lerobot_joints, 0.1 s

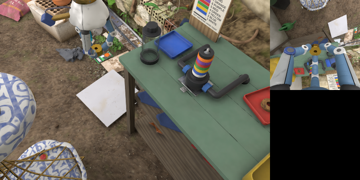R joints 69 16 67 108 -17 67 -43, 439 -79 1090, 0 -1 -100, 68 74 -1, 25, tips 0 -19 146, 18 11 146, -19 11 146. Torso joints 559. Base. Camera 294 -490 1499, 32 48 -82, 84 -55 0
{"j1.pos": 69.2, "j2.pos": 16.2, "j3.pos": 67.2, "j4.pos": 108.1, "j5.pos": -16.6, "j6.pos": 66.5, "j7.pos": -43.5, "grip.pos": 18, "thumb_x.pos": 0.0, "thumb_y.pos": -19.3, "thumb_z.pos": 146.0, "index_x.pos": 18.0, "index_y.pos": 10.5, "index_z.pos": 146.1, "middle_x.pos": -18.9, "middle_y.pos": 11.3, "middle_z.pos": 146.0, "t1.pos": 558.7, "forward.pos": 0.0, "left.pos": 0.0, "turn_left.pos": 0.0}

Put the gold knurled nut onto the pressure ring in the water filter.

{"j1.pos": 69.3, "j2.pos": 16.1, "j3.pos": 67.3, "j4.pos": 108.0, "j5.pos": -16.5, "j6.pos": 66.6, "j7.pos": -43.5, "grip.pos": 7, "thumb_x.pos": 0.0, "thumb_y.pos": 0.1, "thumb_z.pos": 136.1, "index_x.pos": -7.7, "index_y.pos": -3.8, "index_z.pos": 130.1, "middle_x.pos": 7.8, "middle_y.pos": -3.2, "middle_z.pos": 129.1, "t1.pos": 558.8, "forward.pos": 33.8, "left.pos": -7.0, "turn_left.pos": 0.2}
